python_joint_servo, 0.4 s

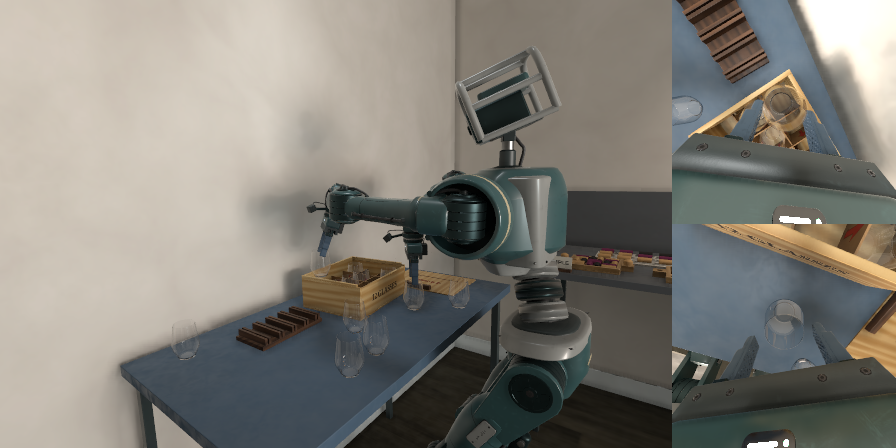R joints 99 31 -109 122 -91 74 55, 340 -85 908, -1 0 -100, 57 -82 0, 76. L joints 93 5 -89 56 72 -96 -81, 610 67 996, 23 26 -94, 76 -65 0, 57. Torso joints 389. Base. Camera -258 988 1281, 65 -75 -15, -76 -65 -4
right.servo_j([1.726, 0.544, -1.903, 2.136, -1.584, 1.287, 0.966])
right.gripper.move(0.076)
left.servo_j([1.619, 0.079, -1.562, 0.971, 1.256, -1.669, -1.409])
left.gripper.move(0.057)
torso.move(0.389)
base.move(0.000, 0.000, 0.000)

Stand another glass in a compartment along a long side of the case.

right.servo_j([1.693, 0.536, -1.929, 2.132, -1.639, 1.264, 0.984])
right.gripper.move(0.055)
left.servo_j([1.535, 0.083, -1.588, 0.967, 1.207, -1.596, -1.391])
left.gripper.move(0.051)
